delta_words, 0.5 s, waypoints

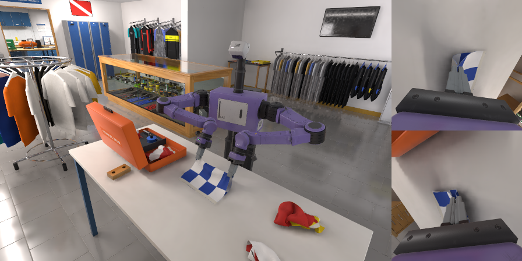R 32 699 1149, -30 91 -30, 68 42 60, 3. L 203 698 975, -30 90 -30, -67 -43 -60, 3. Base. Camera 776, 1 41 91, 100 -2 0

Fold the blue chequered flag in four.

R right 29 down 36 away 28 tipaway 0 close 1 L right 29 down 35 away 28 tipaway 0 open 1 B500500500
